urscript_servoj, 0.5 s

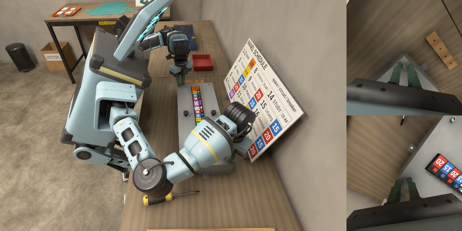R joints 105 80 -51 102 91 -111 166, 442 -503 945, 1 0 -100, -57 82 -1, 20. L joints 128 18 -79 113 100 -101 -152, 398 26 935, 0 1 -100, 93 36 0, 18. Torso joints 315. Base. Camera 160 -884 1565, 15 72 -68, 97 -23 -2
servoj([1.8285, 1.3961, -0.8860, 1.7721, 1.5877, -1.9304, 2.8917]) # right
rq_move(209) # right
servoj([2.2417, 0.3117, -1.3704, 1.9691, 1.7487, -1.7596, -2.6611]) # left
rq_move(213) # left
set_torso([0.315])
set_base([0.000, 0.000, 0.0000])

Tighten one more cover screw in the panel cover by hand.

servoj([1.8653, 1.4947, -0.8350, 1.7379, 1.6263, -2.0053, 2.7882]) # right
servoj([2.3157, 0.3221, -1.4424, 1.9643, 1.7863, -1.6933, -1.5028]) # left
rq_move(214) # left
set_torso([0.311])
set_base([0.000, 0.000, -0.0001])
